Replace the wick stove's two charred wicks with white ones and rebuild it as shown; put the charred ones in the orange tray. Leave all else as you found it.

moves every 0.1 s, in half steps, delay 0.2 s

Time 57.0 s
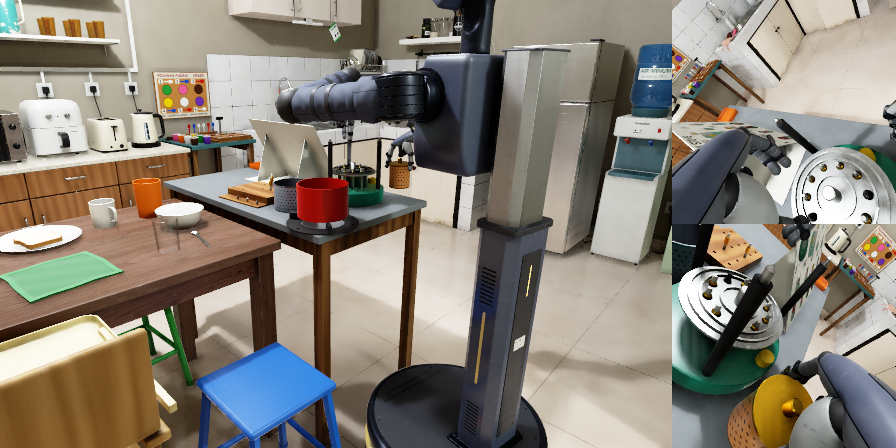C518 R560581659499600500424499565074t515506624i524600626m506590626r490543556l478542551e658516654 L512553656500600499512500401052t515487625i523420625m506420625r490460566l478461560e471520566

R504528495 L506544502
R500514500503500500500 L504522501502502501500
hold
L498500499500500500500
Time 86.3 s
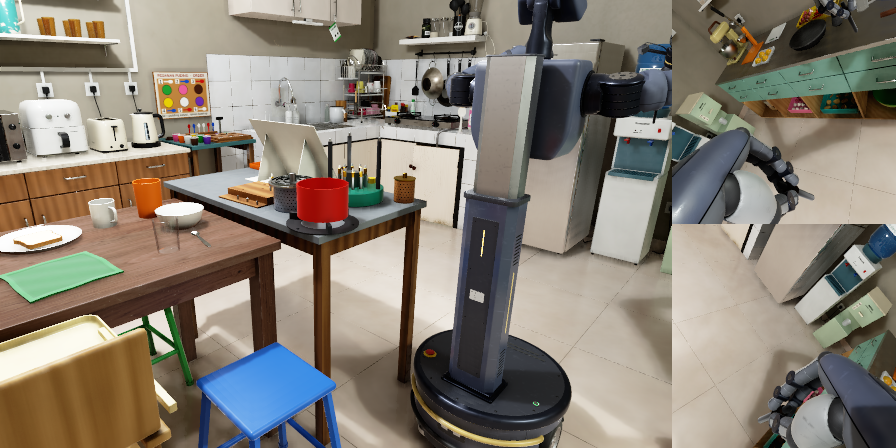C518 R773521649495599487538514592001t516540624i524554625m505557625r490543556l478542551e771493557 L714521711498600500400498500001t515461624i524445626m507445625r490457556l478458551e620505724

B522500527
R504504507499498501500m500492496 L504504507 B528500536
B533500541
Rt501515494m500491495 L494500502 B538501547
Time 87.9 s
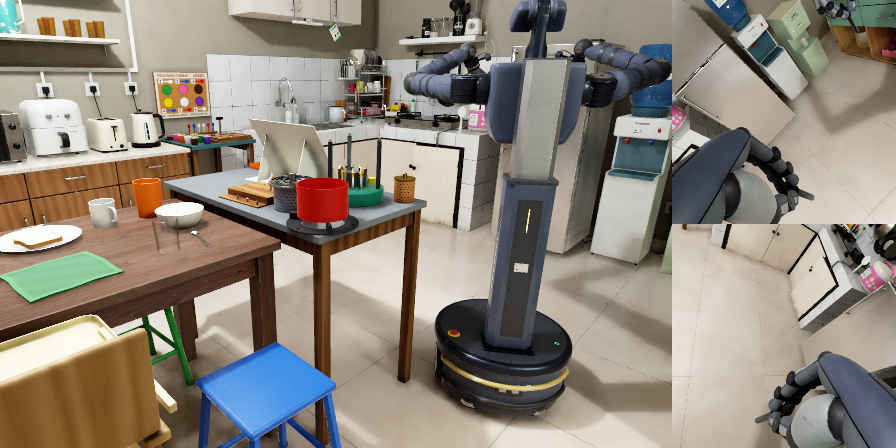C518 R746521791503599487475514596000t517540624i524554625m506557625r490543556l478542551e798493722 L662520806499600499419498441001t515461624i524445626m507445625r490457556l478458551e575505760

B571506577
B571506575
B570506576
L498500498 B569506576
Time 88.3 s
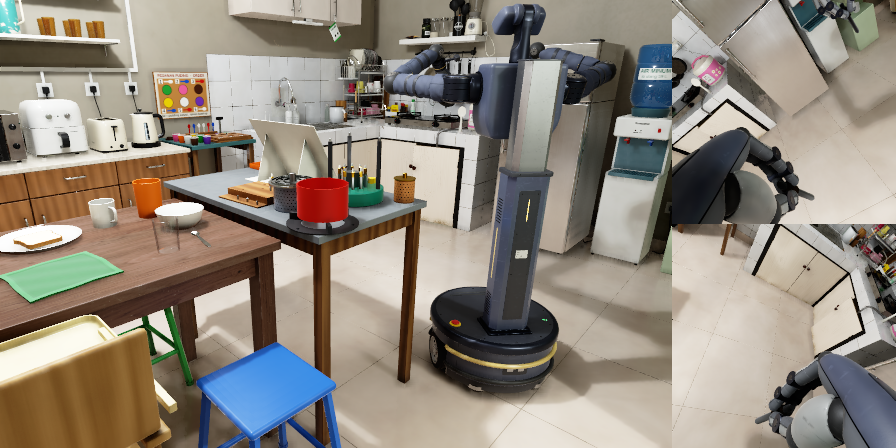C518 R712521837507599488452514587000t517540623i524554625m506557625r490543556l478542551e779493784 L626521831499600498437498423001t515461624i524445626m507445625r490457556l478458551e554505766

B567506573
B565505570
B562505567
B559505564
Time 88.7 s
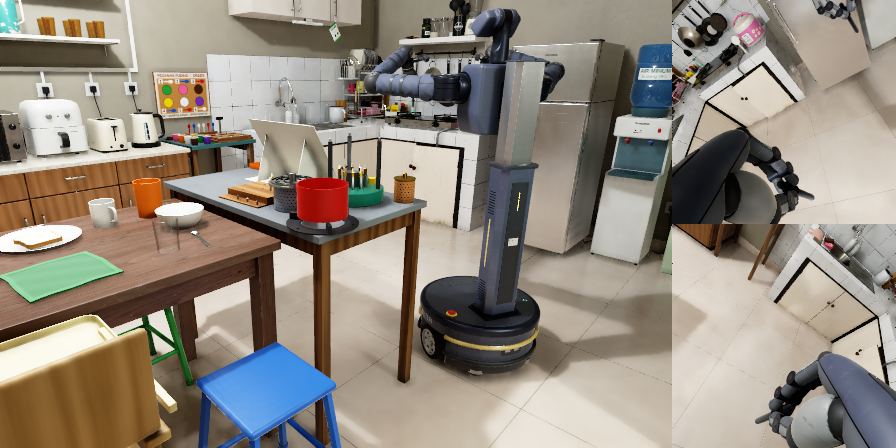C518 R669521873509599490433514573000t517540623i524554625m506557625r490543556l478542551e747493836 L587521846500600498457498410001t515461624i524445626m507445625r490457556l478458551e533506765

B555505560
B551504554
B548503548
B544503543
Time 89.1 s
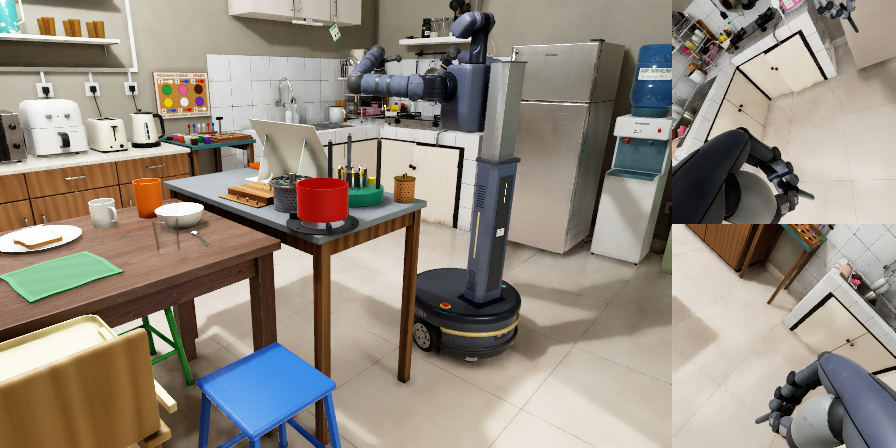C518 R625521894511599492419514557000t517540623i524554625m506557625r490543556l478542551e711493873 L551521851500600498477498403001t515461624i524445626m507445625r490457556l478458551e516506760

R504498498i498492497m499487493 L504498501 B539502539
L503498500 B533502532
B528502526
R506498497 B523501520
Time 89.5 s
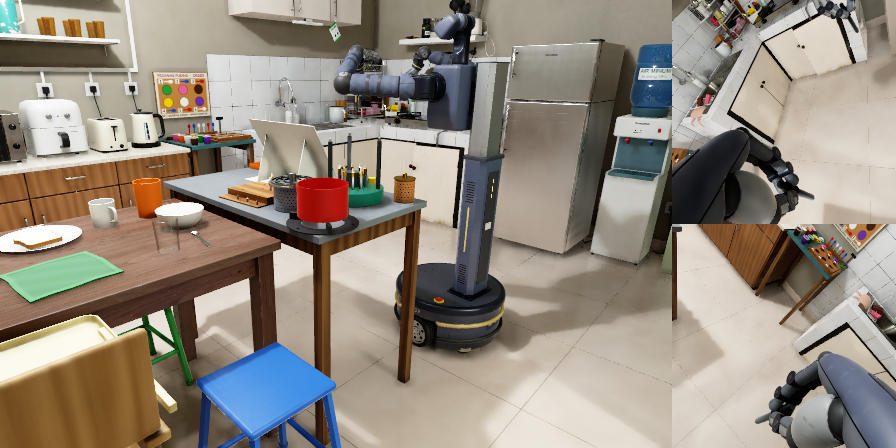C518 R592521904513599494412514545000t517541623i524554625m505557625r490543556l478542551e682493895 L526521850500600498491498400001t515461624i524445626m507445625r490457556l478458551e504506756

Rt501518492i497489496m501491496 B518501513
L506498500 B513501509
B507501505
R504498499t499511495i498492496m501494497 L503498500 B503501502
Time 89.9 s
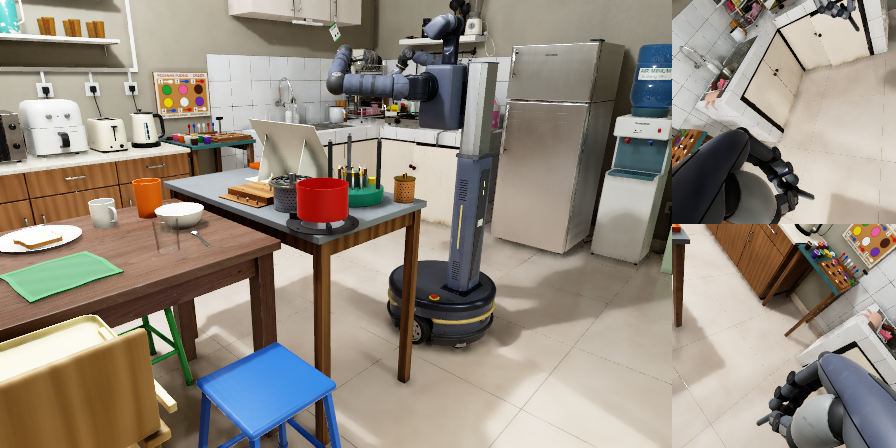C518 R576521907513599495409514538000t518541623i524555626m505556624r490543556l478542551e668493903 L513521848501600498499498400001t515461624i524445626m507445625r490457556l478458551e499506754

Rt499511496 B504501509
B509501521
R493500498 L496502498 B515501532
B520501539
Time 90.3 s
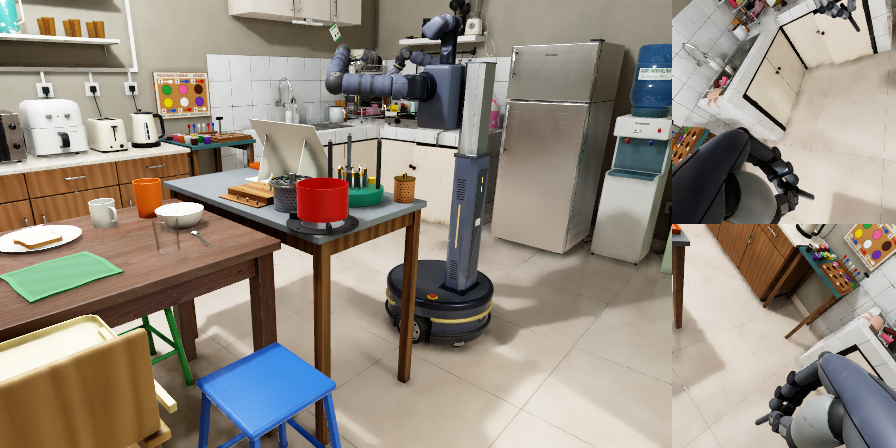C518 R573520907512599495408513536000t517541623i524555625m505556625r490543556l478542551e662493906 L511520847500600498501498400001t515461624i524445626m507445625r490457556l478458551e498505751

L492504499 B525502545
B529502551
R499500498 B533502556
L499500498 B535502562
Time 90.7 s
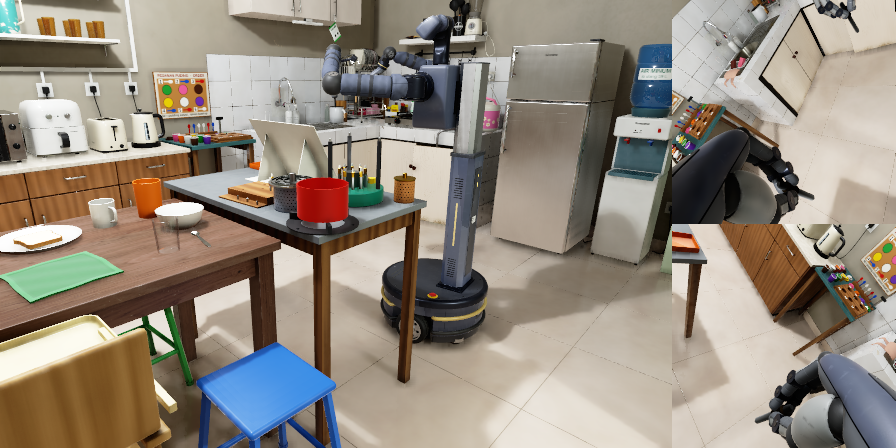C518 R539521901514599497403514519001t517540623i524555625m506557625r490543556l478542551e631493916 L489521832501600498519498402001t515461624i524445626m507445625r490457556l478458551e494506736

B536502567
B537502569
B537502571
B536502570
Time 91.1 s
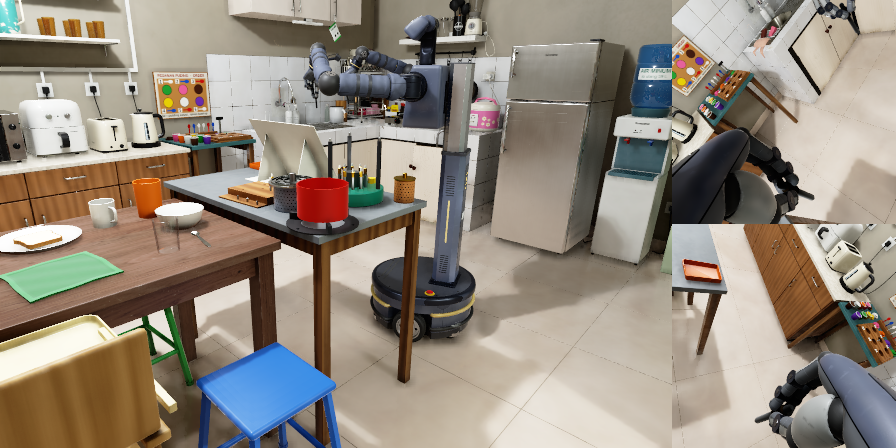C518 R499521888514599500401514497001t516540623i524555625m506557625r490543556l478542551e586493922 L465521809501600498540498408001t515461624i524445626m507445625r490457556l478458551e492506717

B535502567
B532502562
B529501556
B525501547
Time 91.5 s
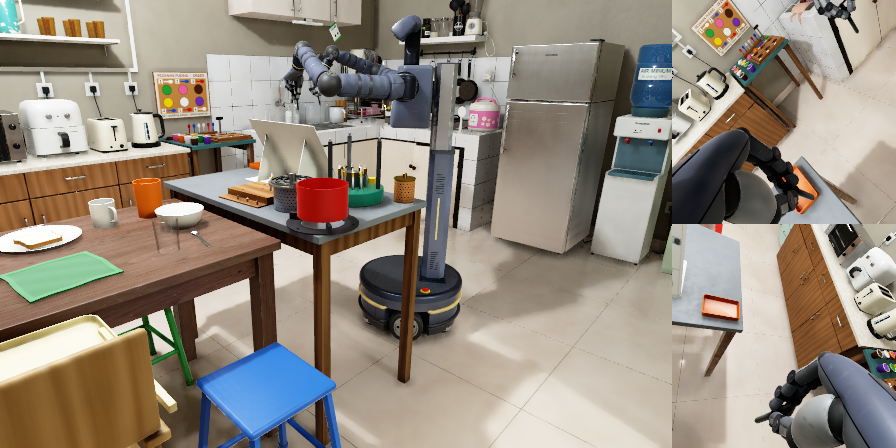C518 R467521868514599503403514478001t516540623i524555625m506557625r490543556l478542551e540493918 L450521784501600499557498418001t515461624i524445626m507445625r490457556l478458551e494506697

B520501539
B515500531
R506498504 B510500520
L504498504 B505500511
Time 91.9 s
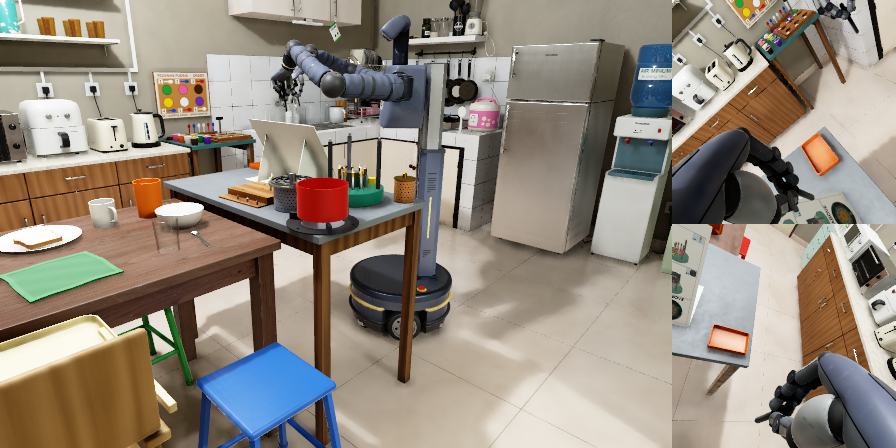C518 R446521849513599505408514464001t516540623i524555625m506557625r490543556l478542551e515493910 L441521764502600499568498427001t515461624i524445626m507445625r490457556l478458551e498506686

R504498504
hold
hold
hold
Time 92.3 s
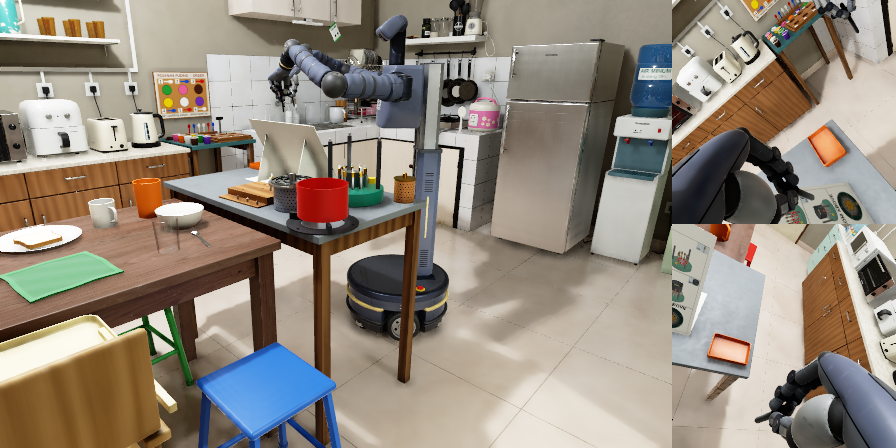C518 R443521847513599505408514462001t516540623i524555625m506557625r490543556l478542551e512493910 L440521761502600499570498428001t515461624i524445626m507445625r490457556l478458551e498506685

hold
L498500500
hold
hold
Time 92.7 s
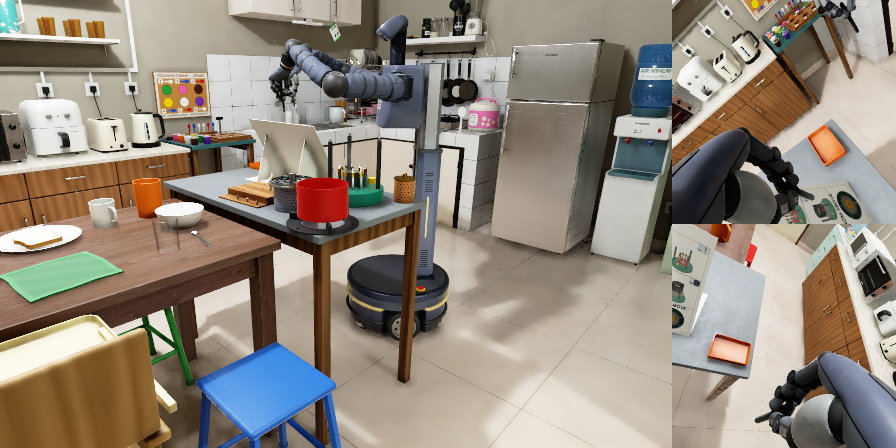C518 R443521846513599505409514462001t516540623i524555625m506557625r490543556l478542551e512493909 L440521760502600499570498429001t515461624i524445626m507445625r490457556l478458551e498506684

hold
R494514490504500502500 L500494500
R487530480510502506500t501513495
R479546469516502510500
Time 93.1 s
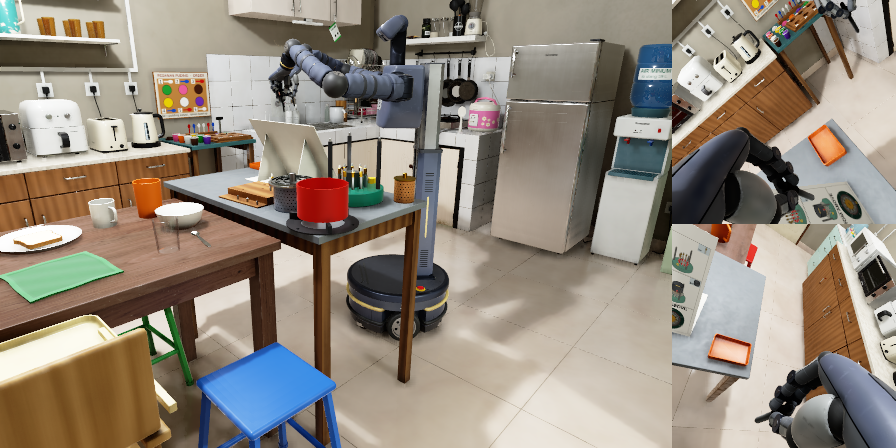C518 R443521846512599506409514462001t516540623i524555625m506557625r490543556l478542551e511493909 L440521760501600499570498429001t515461624i524445626m507445625r490457556l478458551e498505684

R475558459518502513500
R471568455520502515500
R469570453522502517500t501514494i498492497m500492496
R469570453522504515500t501516494i498491497m500491496
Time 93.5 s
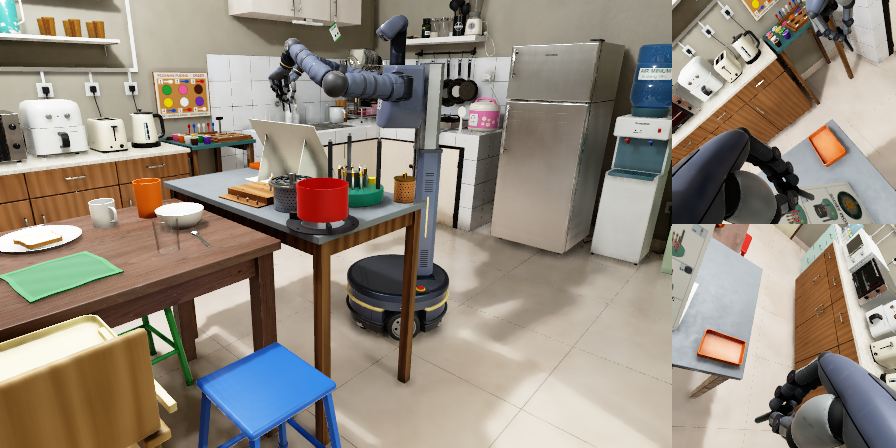C518 R438532839505598517407511465001t517540623i524555625m506557625r490543556l478542551e504495903 L440520760501600499570498429001t515461624i524445626m507445625r490457556l478458551e498505684

R471570453522504515500t502518492i498490496m500490495
R471570455522502517500t502519492i497489496m500489495
R471570455522502517500
R469570453522504515500
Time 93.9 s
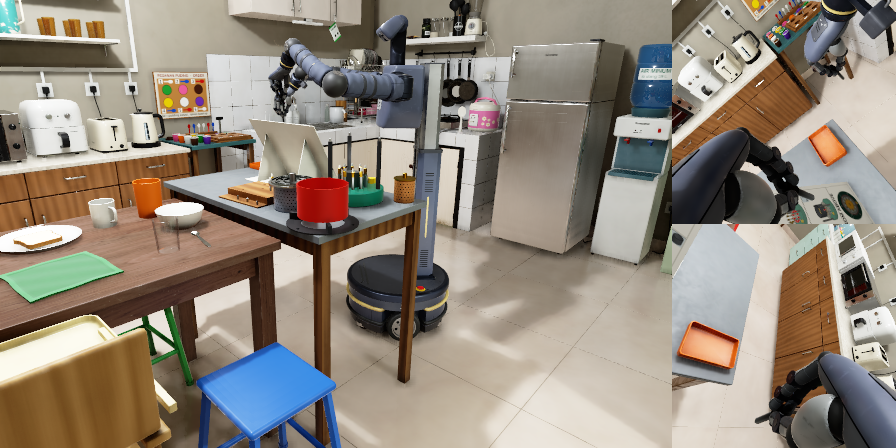C518 R431548829495594534405506468000t517541623i524554625m506557625r490543556l478542551e493499891 L440520760501600499570498429001t515461624i524445626m507445625r490457556l478458551e498505684

R469570453522502515500
R469570455522502515500
R471572455522502517500
R471572455522502517500
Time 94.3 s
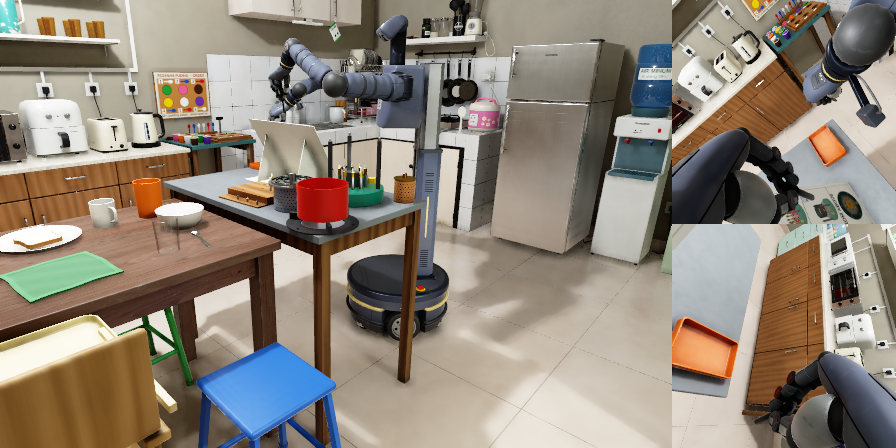C518 R424563820485586549404500471000t517541623i523554625m506558625r490543556l478542551e484505874 L440520760501600499570498429001t515461624i524445626m507445625r490457556l478458551e498505684

R469570455522502515500
R469570455522504515500
R471572457522504515500
R481570469516502510500
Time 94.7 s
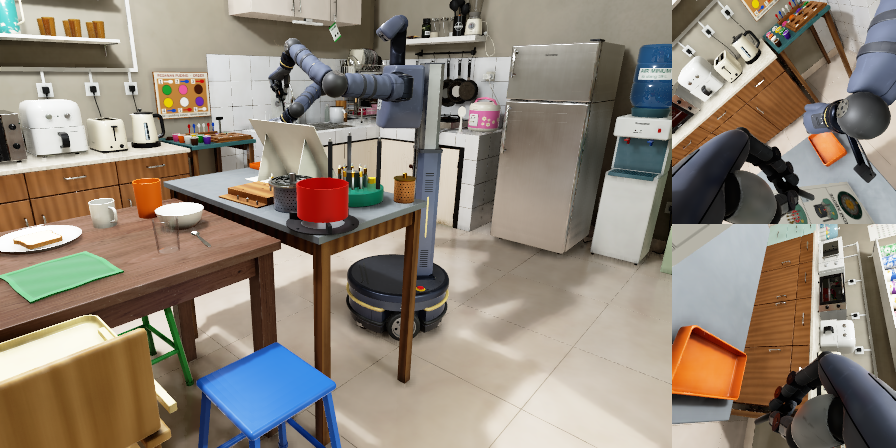C518 R416579810477574563404494472000t517541623i523554625m506558625r490543556l478542551e480515854 L440520760501600499570498429001t515461624i524445626m507445625r490457556l478458551e498505684

R490562484508500506500
R496548496
R498532502
R500516502
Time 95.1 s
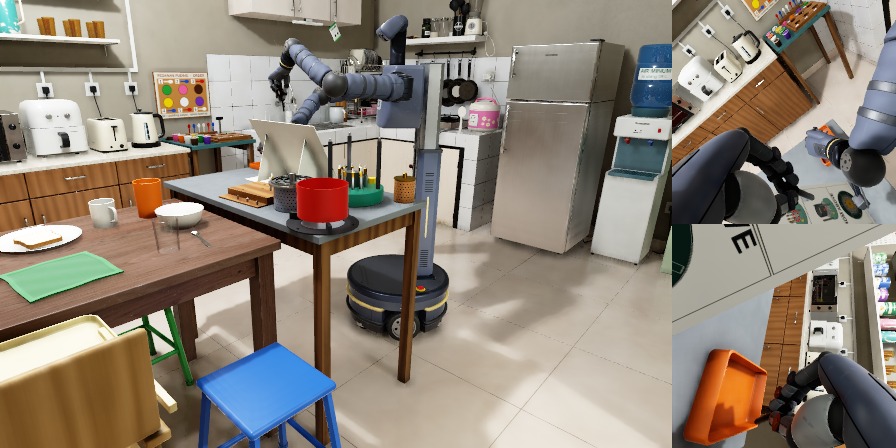C518 R412593804474566571404491473000t517541623i523554625m506558625r490543556l478542551e481525841 L440520760501600499570498429001t515461624i524445626m507445625r490457556l478458551e498505684

hold
hold
hold
R500498500t501514495i498492497m500491496
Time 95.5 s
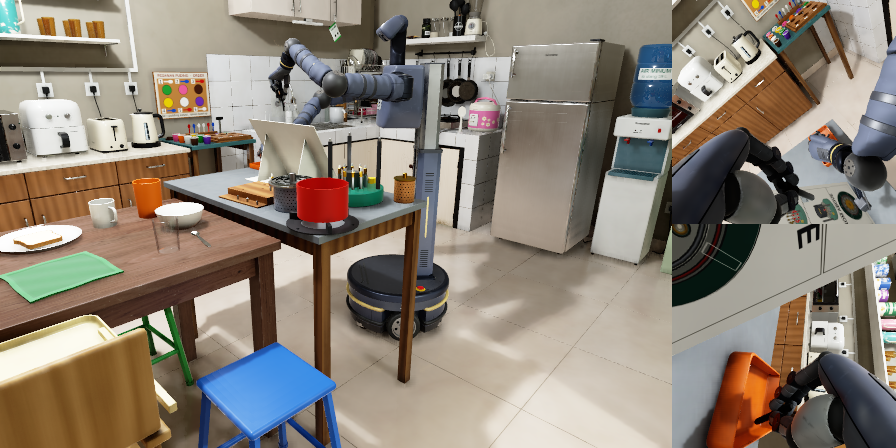C518 R412596805474566570404490473000t517541623i523554625m506558625r490543556l478542551e481527841 L440520760501600499570498429001t515461624i524445626m507445625r490457556l478458551e498505684

R500498498t500505499i499497499m500497499
R502496496t500499500i500501500m500501500
Rt500498500i500502500m500502500 L500502500
R502496498t500497500i500503500m500503500 L496510506504496500500
R502496498t500496500i500504500m500504500 L490520514508490500500
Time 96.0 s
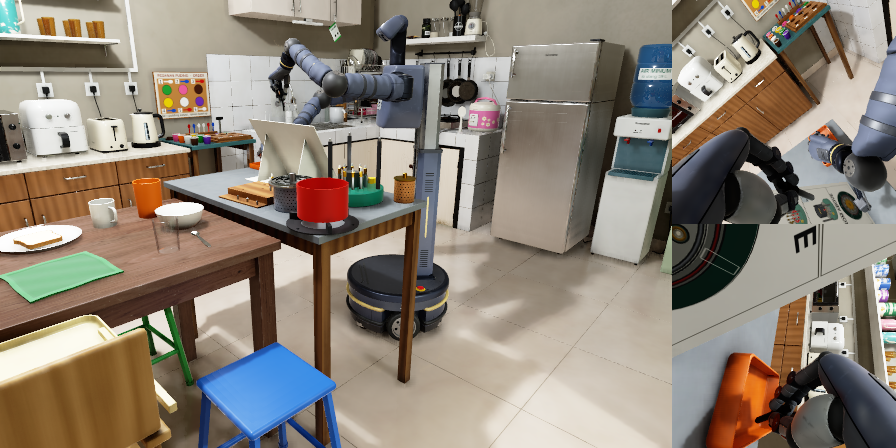C518 R412596804473566570404490473003t517540624i524556626m506559626r490543556l478542551e481526840 L440520760501600499570498429001t515461624i524445626m507445625r490457556l478458551e498505684

R500496498t499493500i500509499m500506499r500498504l500498504 L481532519514482500500
R500494498t499493500i500509499m501505499r500499503l500499503 L477548525518478501500
R502478500i499508500m501504499r500498507l501498506 L475554529520478501500
R504458504t499496500i499505500r500499504 L475552531520476501500
